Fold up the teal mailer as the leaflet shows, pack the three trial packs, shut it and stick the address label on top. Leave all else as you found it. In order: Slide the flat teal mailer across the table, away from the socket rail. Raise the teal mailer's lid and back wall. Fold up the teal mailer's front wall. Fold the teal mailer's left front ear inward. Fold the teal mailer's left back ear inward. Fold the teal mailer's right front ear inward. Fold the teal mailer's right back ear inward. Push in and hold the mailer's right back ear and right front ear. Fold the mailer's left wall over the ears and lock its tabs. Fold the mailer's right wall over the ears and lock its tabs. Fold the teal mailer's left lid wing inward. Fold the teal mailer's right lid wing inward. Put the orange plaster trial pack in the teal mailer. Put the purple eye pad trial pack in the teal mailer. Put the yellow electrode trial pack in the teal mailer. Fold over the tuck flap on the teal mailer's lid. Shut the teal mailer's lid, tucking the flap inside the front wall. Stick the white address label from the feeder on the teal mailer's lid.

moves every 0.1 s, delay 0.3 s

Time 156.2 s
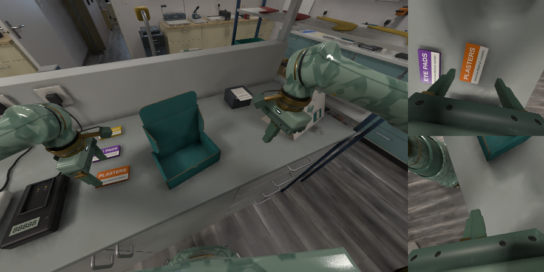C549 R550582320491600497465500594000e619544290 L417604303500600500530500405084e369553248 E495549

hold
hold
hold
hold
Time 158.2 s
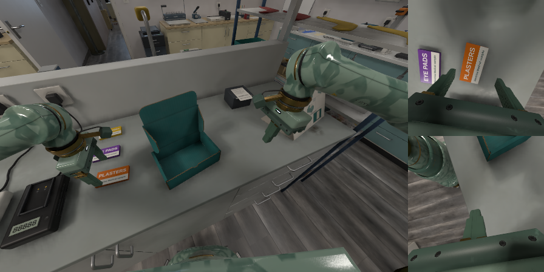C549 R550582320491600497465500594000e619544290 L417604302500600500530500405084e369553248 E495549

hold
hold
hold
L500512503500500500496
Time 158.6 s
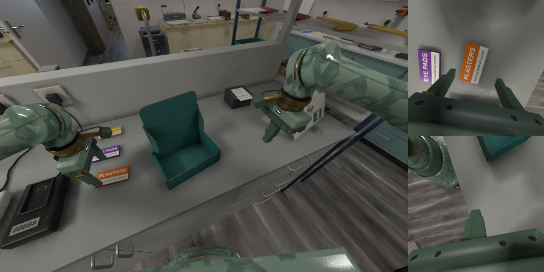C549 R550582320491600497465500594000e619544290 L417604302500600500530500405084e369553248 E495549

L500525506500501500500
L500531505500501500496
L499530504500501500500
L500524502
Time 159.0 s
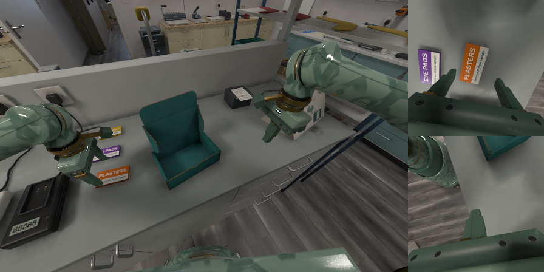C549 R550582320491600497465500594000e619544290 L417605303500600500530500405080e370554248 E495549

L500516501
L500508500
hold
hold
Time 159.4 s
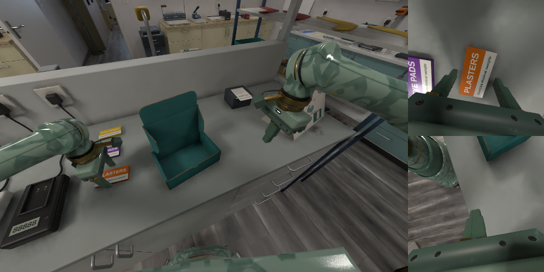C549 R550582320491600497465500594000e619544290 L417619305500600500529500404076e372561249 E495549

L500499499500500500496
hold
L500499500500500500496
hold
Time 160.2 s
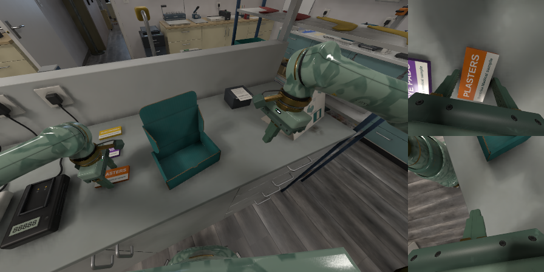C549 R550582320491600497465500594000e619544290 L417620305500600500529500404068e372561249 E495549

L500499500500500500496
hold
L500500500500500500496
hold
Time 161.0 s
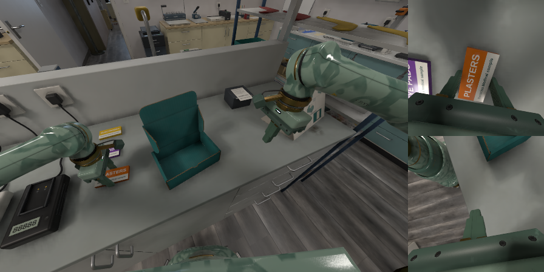C549 R550582320491600497465500594000e619544290 L417620305500600500529500404056e372561249 E495549

hold
hold
hold
hold
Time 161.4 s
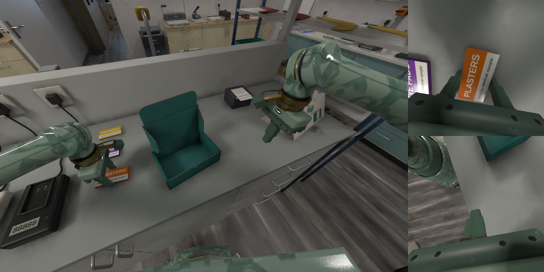C549 R550582320491600497465500594000e619544290 L417620305500600500529500404056e372561249 E495549

L500499501
hold
hold
hold
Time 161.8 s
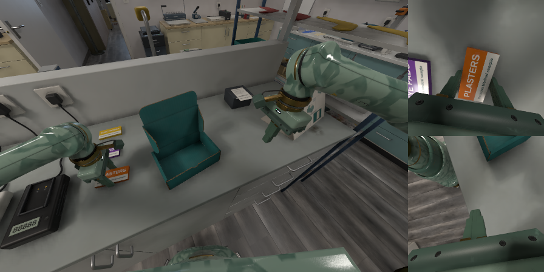C549 R550582320491600497465500594000e619544290 L417620305500600500529500404056e372561249 E495549

L501484499
L503467497
L512454493500497500500
L524449489500494500500
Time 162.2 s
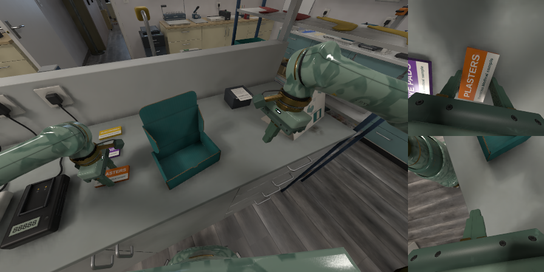C549 R550582320491600497465500594000e619544290 L417620305500600500529500404056e372561249 E495549

L537454484500493500500
L548465479499493500500
L554476475499493500500
L556483474499493500500
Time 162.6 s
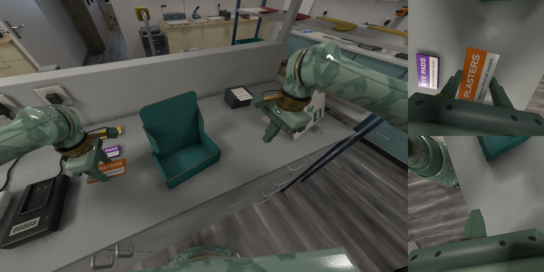C549 R550582320491600497465500594000e619544290 L422602303500600501533501406056e371554252 E495549

L560489480499493500500
L561493491499493499500
L560496508499492499500e551495550
L559498523500492499500e555499544
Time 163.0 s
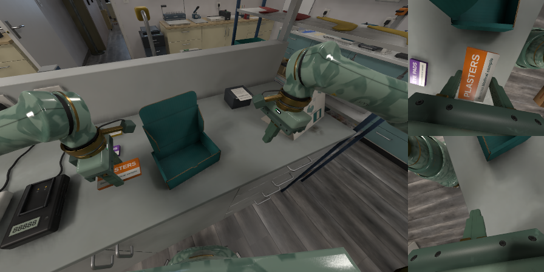C549 R550582320491600497465500594000e619544290 L447590293499600501544501410056e382547273 E495549

L556499532501494499500e555501536
L553501537501495499500e552503528
L544510543e546512519
L533520546e537522511
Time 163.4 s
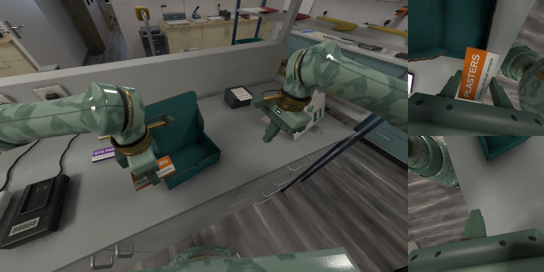C549 R550582320491600497465500594000e619544290 L469589296499600500552500415056e398545289 E495549

L518537539e524536501
L507550527e513545493
L501553514
L500547505
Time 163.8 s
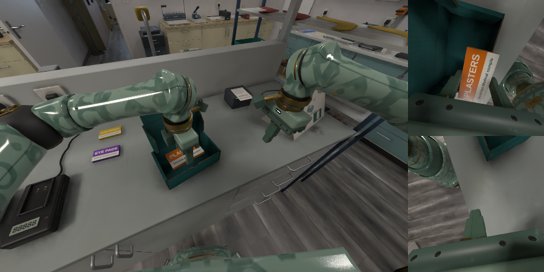C549 R550582320491600497465500594000e618544290 L488595316499600499556500417056e420553298 E495549

L500533501
L500519500
L500508499
L500503500500500500513
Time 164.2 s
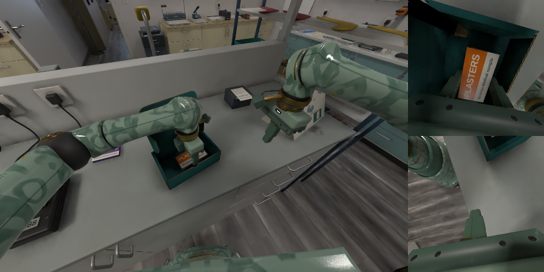C549 R550582320491600497465500594000e619544290 L489614322500600500556500417056e423566295 E495549

hold
hold
L500499499
hold
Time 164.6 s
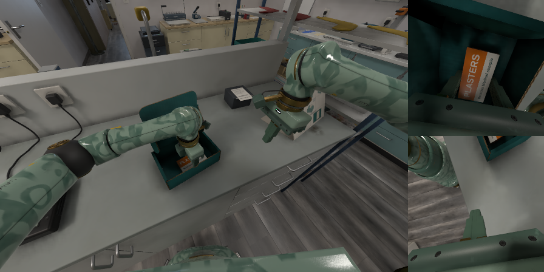C549 R550582320491600497465500594000e619544290 L489620322500600500556500417069e423570293 E495549

hold
hold
L500482500
L499463499
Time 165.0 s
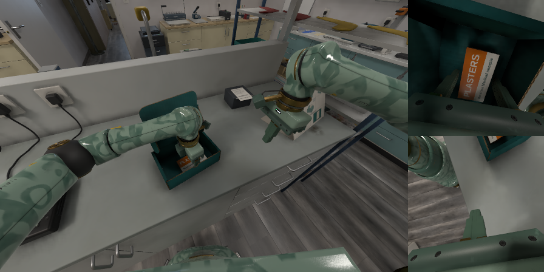C549 R550582320491599497465500594000e619544290 L489619322500600500556500417069e423570293 E495549

L499448495e495465511
L498444488
L493451474
L486463460
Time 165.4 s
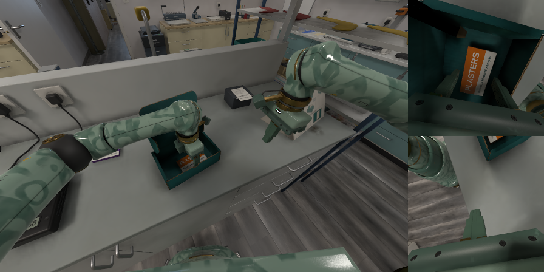C549 R550582320491599497465500594000e619544290 L489612322500600500556500417069e422564295 E495549

L472478456
L459490458499500500504e456490482
L451497461499501500500e452498475
L448500465499503501503e451501469
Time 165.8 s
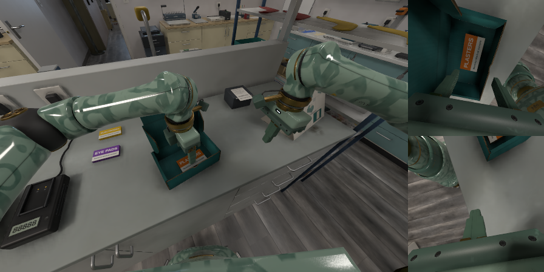C549 R550582320490599497465500594000e619544290 L486592312500600501556501417069e416548297 E495549

L445501472499504501500e448503460
L442502482499504501500e448504452
L441504500499504501500e455506450
L443506517499504501505
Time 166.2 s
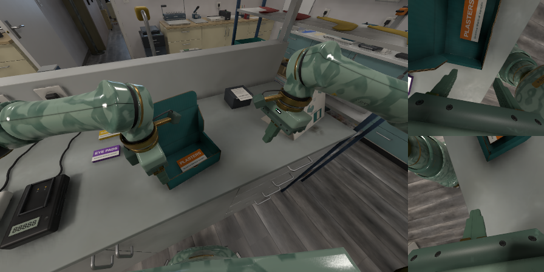C549 R550582320490599497465500594000e619544290 L467589296501600502555501416076e396546287 E495549

L446507529499504500500
L449507534500505500503
L451507537500505501500
L452508540500504501500
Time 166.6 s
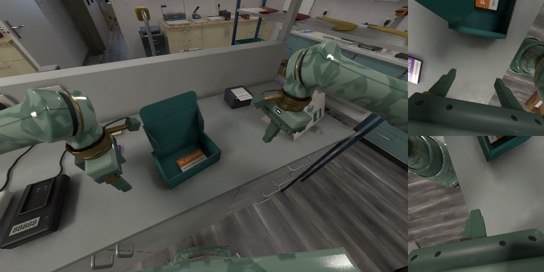C549 R550582320490599497465500594000e619544290 L443590295501600501549500413081e377548267 E495549

L452509541501504501500
L453509541501504501500
L456512538501504501500
L462517533501504501500
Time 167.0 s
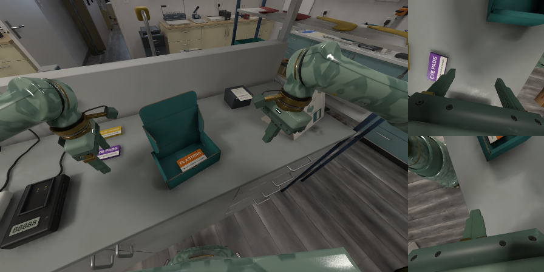C549 R550582320490599497465500594000e619544290 L422594310501600499543499410084e373551258 E495549

L473523524501504501500
L484526514501504501500
L493518505
L498507501
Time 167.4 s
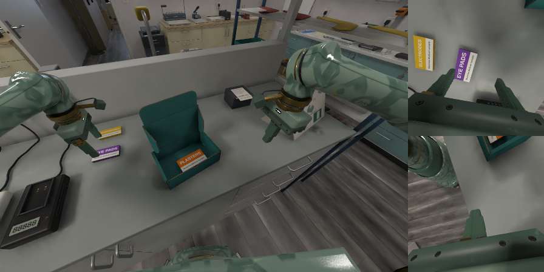C549 R550582320491600497465500594000e619544290 L404599326501600499538499407084e375554260 E495549

hold
hold
hold
hold
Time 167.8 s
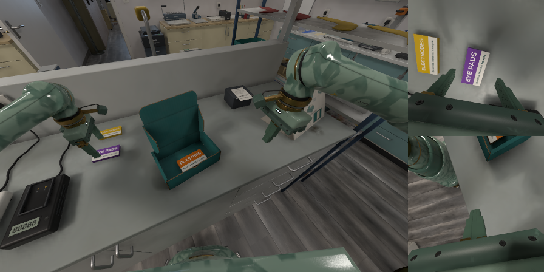C549 R550582320491600497465500594000e619544290 L400607329500600500534500406084e376558261 E495549

hold
hold
hold
hold
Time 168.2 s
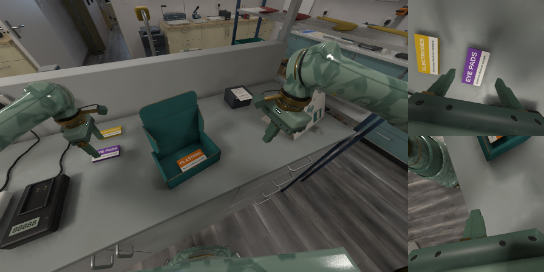C549 R550582320491600497465500594000e619544290 L399607329500600500535500406084e376558261 E495549

hold
hold
hold
hold
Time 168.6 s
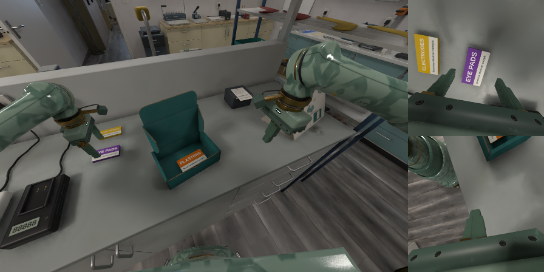C549 R550582320491600497465500594000e619544290 L399607329500600500535500406084e376558261 E495549

hold
hold
L499510501500501500496e503509499
L499520502
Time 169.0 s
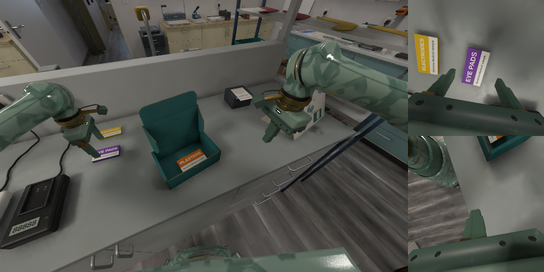C549 R550582320491600497465500594000e619544290 L399607329500600500535500406084e376558261 E495549

L499525501501501500496
L499524501
L500519500500500500496
L500513500500500500500
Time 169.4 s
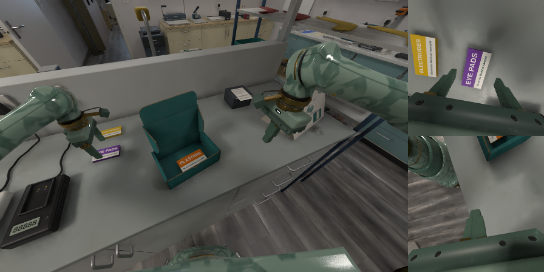C549 R550582320491600497465500594000e619544290 L399611330500600500534500406080e377562261 E495549

L500506500
hold
hold
L500500500500500500496
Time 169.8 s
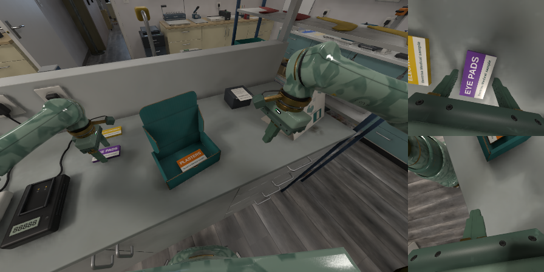C549 R550582320491600497465500594000e619544290 L399620330500600500533500406072e379565260 E495549

hold
L500499499500500500496
L500499499
L500499500500500500496
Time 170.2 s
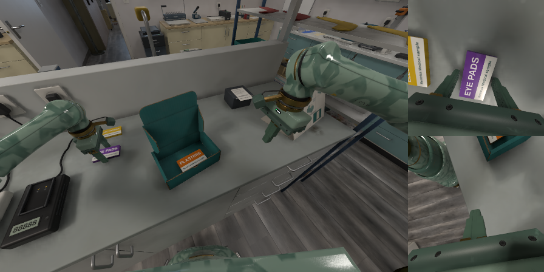C549 R550582320491600497465500594000e619544290 L399620330500600500533500406068e379566260 E495549

hold
L500500500500500500496
L500500499
L500499499500500500496
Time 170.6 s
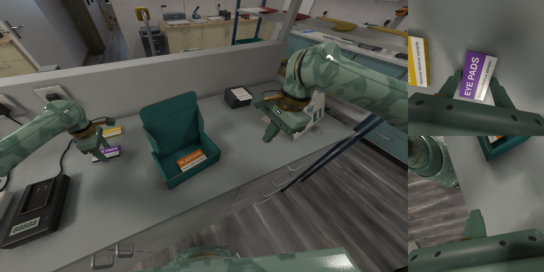C549 R550582320491600497465500594000e619544290 L399620330500600500533500406060e379566260 E495549

hold
L500499500500500500496
hold
hold
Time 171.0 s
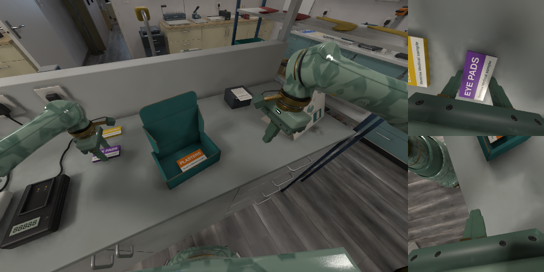C549 R550582320491600497465500594000e619544290 L399620330500600500533500406054e379566260 E495549

hold
L500500499
hold
hold
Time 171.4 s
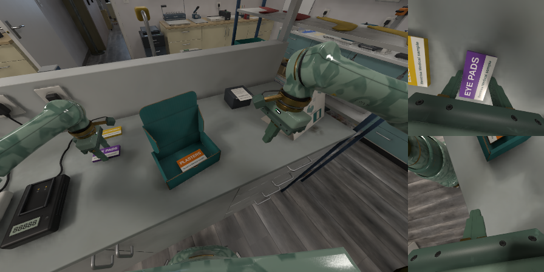C549 R550582320491600497465500594000e619544290 L399620330500600500533500406053e379566261 E495549

hold
L501484499
L503467497
L511456489500498500500
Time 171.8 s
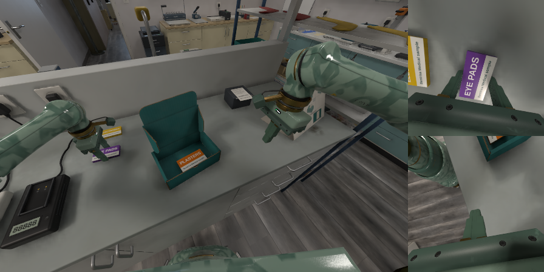C549 R550582320491600497465500594000e619544290 L399620330500600500533500406053e379566260 E495549

L522455479500497500500
L534465469499496500500
L542476462499495500500
L546483459499495500500
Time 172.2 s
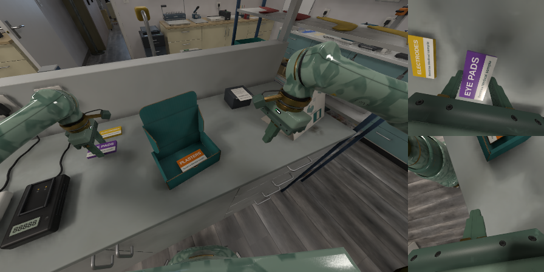C549 R550582320491600497465500594000e619544290 L401609328500600501534501406053e376560260 E495549

L546486458499495499500
L547487458498494499500
L548487459498494499500
L550488462499495499500
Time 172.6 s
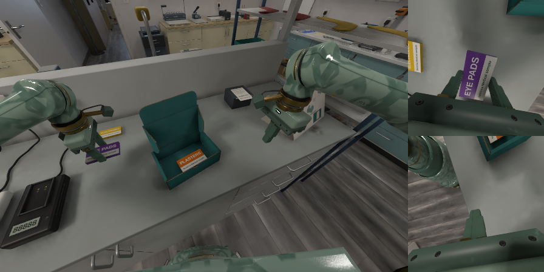C549 R550582320491599497465500594000e619544290 L417597314499600502540502409053e373553258 E495549

L552491467499495499500
L556493476499495500500
L559495488499495500500e543494552
L559497506499495499500e549498549
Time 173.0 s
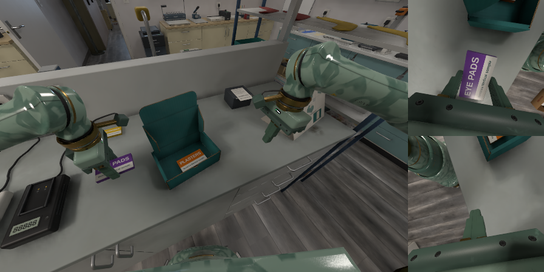C549 R550582320491600497465500594000e619544290 L438591298500600502548502412053e375549263 E495549

L557498521499496499500e553499543
L555499530e554500536
L553501534501499499500e552504529
L546507540e547511521
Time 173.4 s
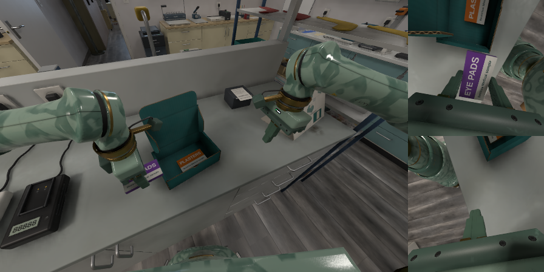C549 R550582320491600497465500594000e619544290 L462589293499600501554501416053e392546284 E495549

L537516544e540519513
L522531541e528531504
L509544532e516541495
L502549518
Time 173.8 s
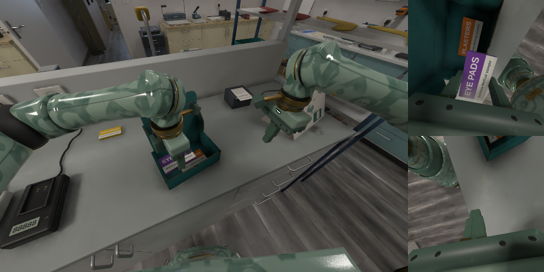C549 R550582320491600497465500594000e618544290 L483590308499600500556500417053e413547297 E495549

L500545507
L500532502
L501519500
L501508499
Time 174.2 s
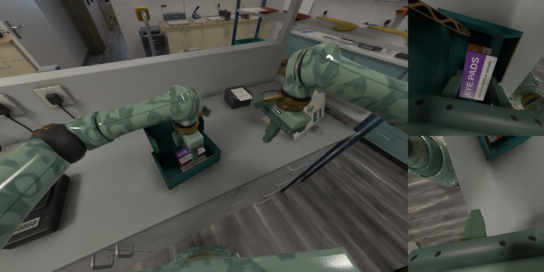C549 R550582320491600497465500594000e619544290 L489607322499600500556500417053e422562296 E495549

L500503499500500500513
hold
hold
hold
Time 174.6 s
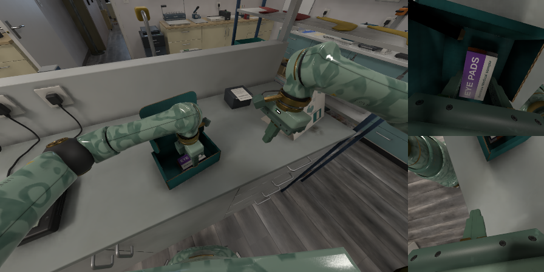C549 R550582320491600497465500594000e619544290 L489617322499600501556501417053e423568294 E495549

hold
hold
L500482499
L500463498
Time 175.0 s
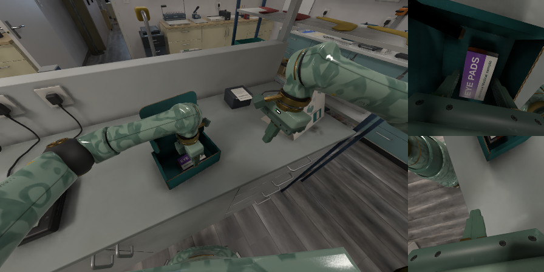C549 R550582320491599497465500594000e619544290 L489617322499600500556501417066e423569294 E495549

L499450492e494465511
L497447483e491461509
L490456469e483463503
L481469458e474470496
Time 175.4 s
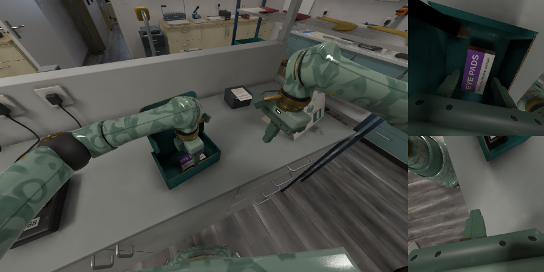C549 R550582320491599497465500594000e619544290 L489607322500600501556501417066e421559297 E495549

L467483456e463482488
L457493459e455491481
L450498463e450496473
L447500467498500500503e450499466
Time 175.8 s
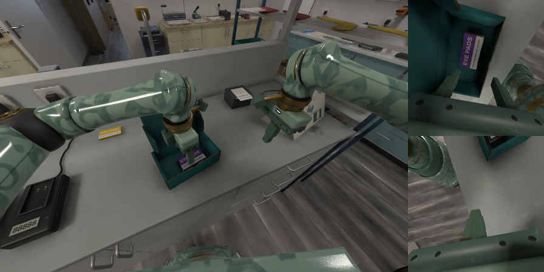C549 R550582320490599497465500594000e619544290 L485591310500600502556501417066e415548297 E495549

L445501476498501500500e448503458
L443503488499502501500e451505452
L443504506499503501500
L446505522499503501503
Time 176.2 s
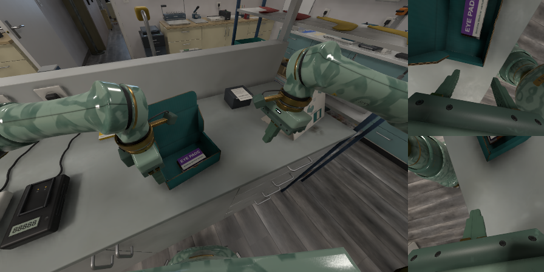C549 R550582320490599497465500594000e619544290 L465589295501600501556501417070e394546286 E495549

L450506534500503501500
L455506542500503501500
L459506546500503501500
L461505548501503500503
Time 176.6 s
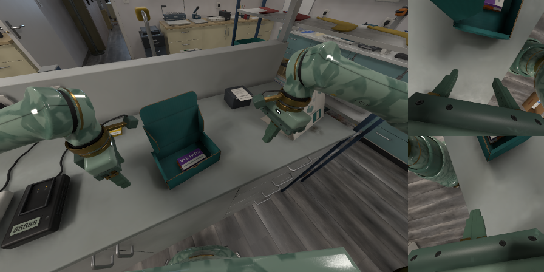C549 R550582320490599497465500594000e619545290 L442590296501600500553500415072e377549266 E495549

L462505550501503500500e507511508
L462505550501502501500e511512514
L463505550501502501500
L463505550501503501500
